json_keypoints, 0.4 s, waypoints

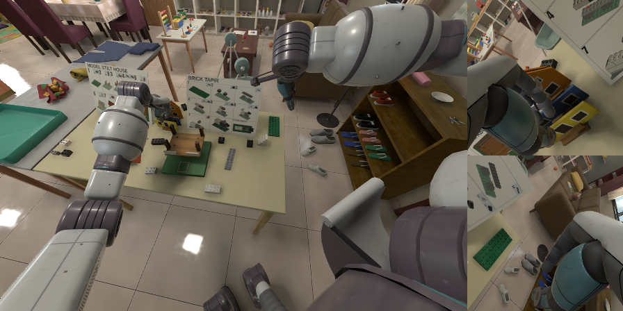R 519 -476 285, -25 -35 -91, 82 -57 0, 14, tips 22 34 153, 23 82 155, 9 54 92. L 930 -33 90, 17 19 -97, -72 69 0, 14, tips 21 -41 153, 33 -75 154, 9 -75 154. Base. Head -30 55. Camera 187 -36 651, 50 -29 -82, -50 -87 0
{"right": {"points": [548.8, -434.3, 393.8, 505.4, -466.1, 285.2, 533.3, -485.6, 285.1], "thumb": [21.7, 33.8, 153.0], "index": [23.1, 82.2, 154.9], "middle": [8.9, 54.3, 92.3]}, "left": {"points": [909.3, -56.0, 206.2, 918.1, -21.8, 90.3, 942.5, -45.2, 90.2], "thumb": [20.9, -40.7, 152.9], "index": [33.5, -74.8, 154.4], "middle": [9.1, -75.0, 154.4]}, "base": [0.0, 0.0, 0.000], "head": [-0.525, 0.959]}

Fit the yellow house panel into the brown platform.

{"right": {"points": [548.8, -434.3, 392.8, 505.4, -466.2, 284.2, 533.2, -485.6, 284.1], "thumb": [21.7, 33.9, 153.0], "index": [23.1, 82.0, 154.9], "middle": [8.9, 54.4, 92.5]}, "left": {"points": [908.2, -55.8, 183.7, 916.8, -21.6, 67.7, 941.2, -44.6, 67.6], "thumb": [20.9, -41.7, 152.9], "index": [33.4, -74.1, 154.7], "middle": [9.2, -73.0, 154.4]}, "base": [0.0, 0.1, 0.000]}
